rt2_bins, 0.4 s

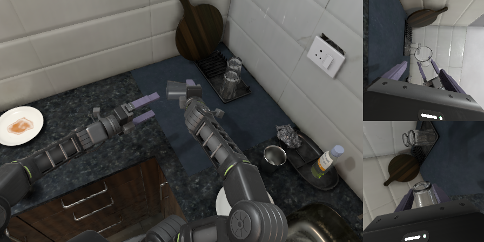R 459 -526 214, 76 -41 -50, -43 26 -86, 57. L 462 -374 222, 9 -99 -10, -16 -11 98, 101. Camera -87 -103 1002, 47 -34 -82, -54 -84 4

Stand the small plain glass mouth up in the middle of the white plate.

0 119 143 132 142 109 133 145 133 111 129 117 144 131 21
